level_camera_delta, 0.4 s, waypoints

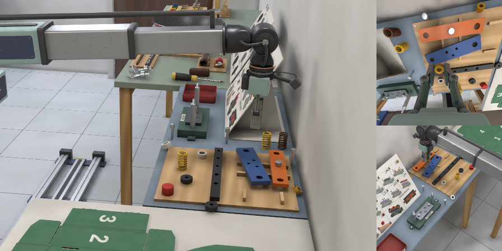R 205 552 1337, 0 100 0, -21 0 -98, 21. Camera 1487, 2 39 92, 100 -4 0

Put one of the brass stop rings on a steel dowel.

R458481646501563500489
